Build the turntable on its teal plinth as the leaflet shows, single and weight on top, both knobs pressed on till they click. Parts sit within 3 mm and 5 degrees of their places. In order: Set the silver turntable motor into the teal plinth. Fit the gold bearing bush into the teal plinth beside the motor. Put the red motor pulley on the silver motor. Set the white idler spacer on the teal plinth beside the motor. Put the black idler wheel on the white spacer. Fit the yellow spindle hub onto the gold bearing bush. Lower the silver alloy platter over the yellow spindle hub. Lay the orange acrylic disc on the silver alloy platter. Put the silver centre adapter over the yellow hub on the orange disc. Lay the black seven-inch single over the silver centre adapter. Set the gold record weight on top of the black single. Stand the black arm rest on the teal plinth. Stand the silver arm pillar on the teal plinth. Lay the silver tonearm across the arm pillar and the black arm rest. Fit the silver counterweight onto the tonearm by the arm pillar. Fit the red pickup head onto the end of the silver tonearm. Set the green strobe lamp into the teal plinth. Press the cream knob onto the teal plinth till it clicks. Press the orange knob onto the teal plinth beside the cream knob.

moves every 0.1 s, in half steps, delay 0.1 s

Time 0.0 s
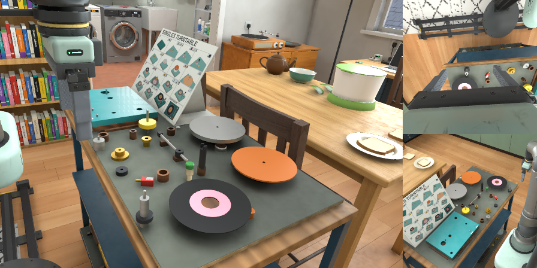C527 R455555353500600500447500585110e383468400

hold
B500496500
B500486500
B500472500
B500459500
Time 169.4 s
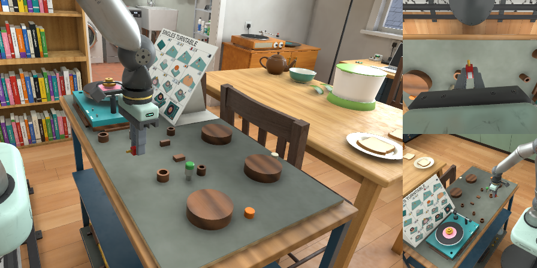C527 R469595405500600500434500575015e417469373

R461470547500426500500
R456472554500428500500
R448476562500428500500
R443480566500426500500
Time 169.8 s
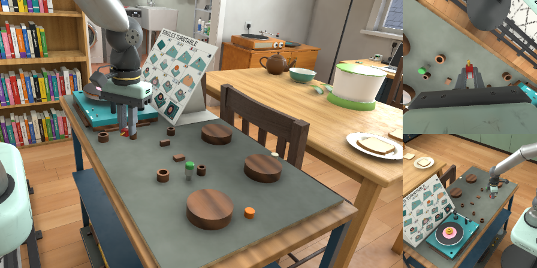C527 R459587417501600500402501522015e408467372

R442482568501426502500
R442482568501428502500
R442480568500428500500
R442482568500428500500
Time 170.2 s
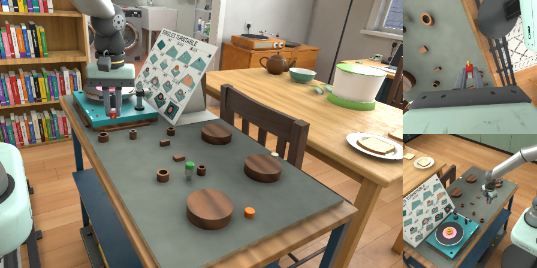C527 R446583432500600500406500466015e406467374

R442482568500426500500
R443484566501426502500
R449490559501428502500
R455498552500428500500
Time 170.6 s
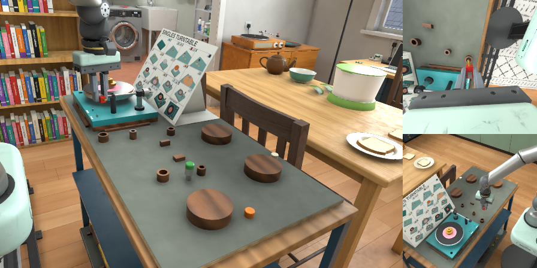C527 R433579447500600500439500420015e407468378

R463506546500428500500
R467512540500428500500
R470516537503428501500
R469518535503428501500
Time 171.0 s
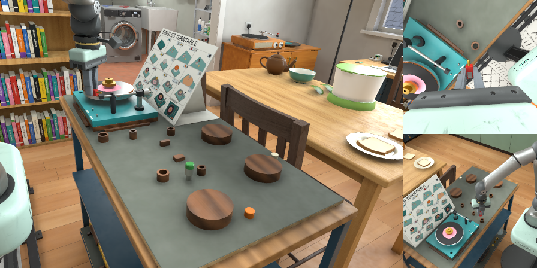C527 R426580455500600500484500401015e411470383

R471518534500428500500e534514529
R473518533500432500500
R481524528500446500500
R490530522500464500500
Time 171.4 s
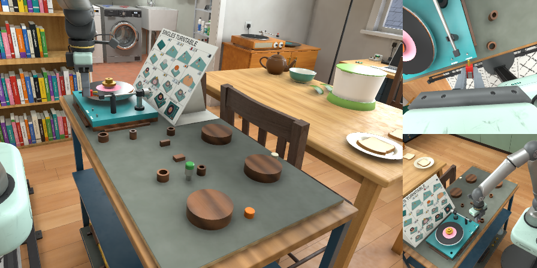C527 R419584463500600500538500407015e417473390

R497528512501482502500
R502520506503494501500
hold
hold
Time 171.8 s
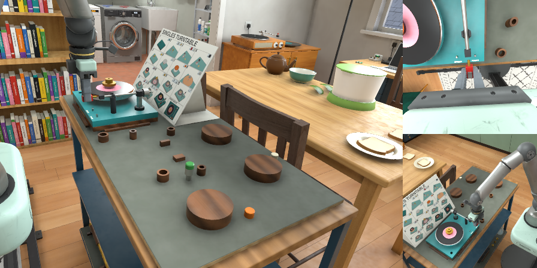C527 R418590466500600501554501416015e422476395

R500500500
hold
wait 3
R506500504
R512500508
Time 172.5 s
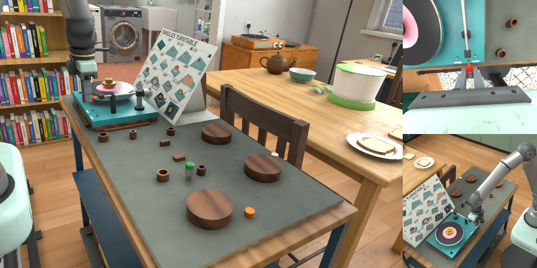C527 R419590467500600501553501415015e422476395

R515500509
R515500509
R515500509
R512500508
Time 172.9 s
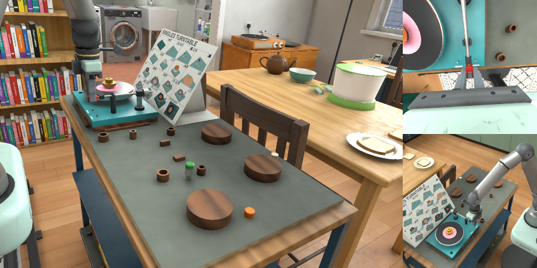C527 R422590469499600501553501415015e424477396

R507500506
hold
hold
hold
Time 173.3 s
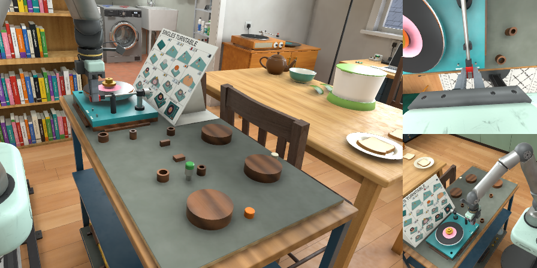C527 R423590469500600501553501415015e425477396

hold
R500500500500500500511
hold
hold
hold
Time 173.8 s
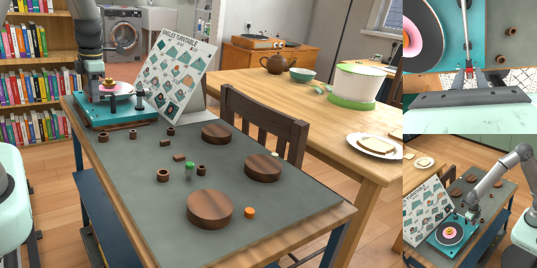C527 R423590469500600501553501415026e425477396

hold
hold
R500480500
R503460497500502500500
R514448487500512500500
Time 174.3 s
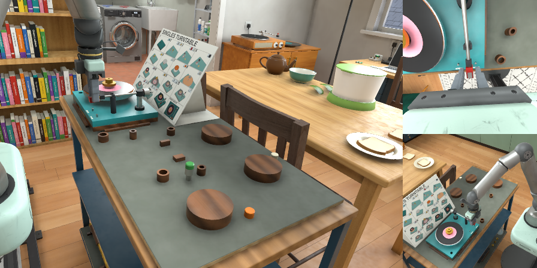C527 R423589469500600501553501415026e424477396

R532446473498526501500
R560450448498546501500
R586460426500564500503
R601480415500564500500
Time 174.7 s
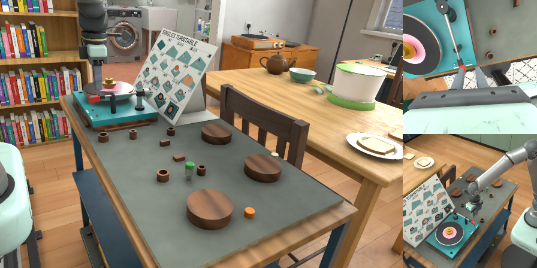C527 R431577463500600500535501406026e419472386

R604500414498556501500
R604516414497550499500
R602522413499546498505
R602526413500542500500
